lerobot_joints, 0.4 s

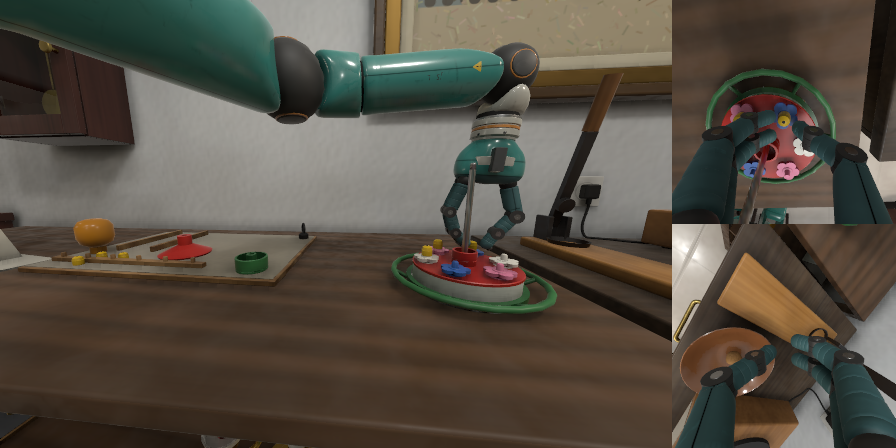R joints 130 66 -101 63 -56 68 134, 694 -243 160, 25 31 -92, 37 85 39, 15, tips 0 -17 145, 12 16 147, -12 16 147. L joints 115 36 -71 71 -91 98 -16, 585 40 65, -1 6 -100, 25 -97 -6, 17, tips 0 18 146, 12 -17 147, -12 -16 146. Torso joints 369. Base. Head 31 10. Camera 173 48 148, 84 51 -17, 52 -85 0
{"right_j1.pos": 130.5, "right_j2.pos": 65.8, "right_j3.pos": -100.5, "right_j4.pos": 63.1, "right_j5.pos": -55.8, "right_j6.pos": 67.6, "right_j7.pos": 134.1, "right_grip.pos": 12, "right_thumb_x.pos": 0.0, "right_thumb_y.pos": -16.9, "right_thumb_z.pos": 145.5, "right_index_x.pos": 11.5, "right_index_y.pos": 15.6, "right_index_z.pos": 147.1, "right_middle_x.pos": -11.5, "right_middle_y.pos": 15.7, "right_middle_z.pos": 146.9, "left_j1.pos": 114.9, "left_j2.pos": 36.0, "left_j3.pos": -70.5, "left_j4.pos": 70.6, "left_j5.pos": -91.3, "left_j6.pos": 97.5, "left_j7.pos": -15.9, "left_grip.pos": 13, "left_thumb_x.pos": 0.0, "left_thumb_y.pos": 17.7, "left_thumb_z.pos": 145.8, "left_index_x.pos": 11.5, "left_index_y.pos": -17.2, "left_index_z.pos": 147.1, "left_middle_x.pos": -11.5, "left_middle_y.pos": -15.6, "left_middle_z.pos": 146.1, "t1.pos": 368.7, "forward.pos": 0.0, "left.pos": 0.0, "turn_left.pos": 0.0, "pan.pos": 31.3, "tilt.pos": 9.9}

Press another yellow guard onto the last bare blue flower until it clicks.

{"right_j1.pos": 130.5, "right_j2.pos": 65.8, "right_j3.pos": -100.6, "right_j4.pos": 63.2, "right_j5.pos": -55.8, "right_j6.pos": 67.6, "right_j7.pos": 134.2, "right_grip.pos": 12, "right_thumb_x.pos": 0.0, "right_thumb_y.pos": -16.7, "right_thumb_z.pos": 145.5, "right_index_x.pos": 11.5, "right_index_y.pos": 15.7, "right_index_z.pos": 147.1, "right_middle_x.pos": -11.5, "right_middle_y.pos": 15.8, "right_middle_z.pos": 146.9, "left_j1.pos": 115.5, "left_j2.pos": 43.9, "left_j3.pos": -67.9, "left_j4.pos": 78.0, "left_j5.pos": -88.1, "left_j6.pos": 100.5, "left_j7.pos": -13.0, "left_grip.pos": 14, "left_thumb_x.pos": 0.0, "left_thumb_y.pos": 17.4, "left_thumb_z.pos": 145.8, "left_index_x.pos": 11.5, "left_index_y.pos": -17.5, "left_index_z.pos": 147.1, "left_middle_x.pos": -11.5, "left_middle_y.pos": -16.8, "left_middle_z.pos": 146.3, "t1.pos": 368.7, "forward.pos": 0.2, "left.pos": 0.0, "turn_left.pos": 0.0, "pan.pos": 31.2, "tilt.pos": 9.9}
